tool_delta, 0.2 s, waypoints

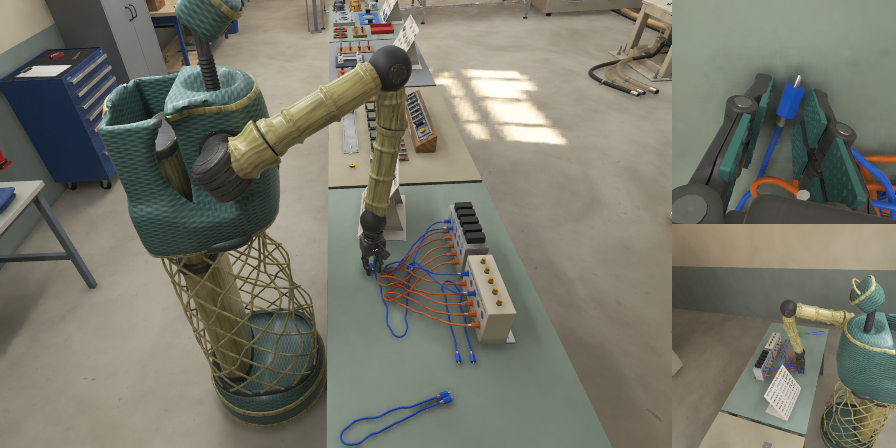R 78 1121 1072, -1 100 6, 96 -1 29, 28. Base. Camera 1141, -3 65 76, 100 5 0

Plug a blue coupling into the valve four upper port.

R491500500500502498501 B500500500
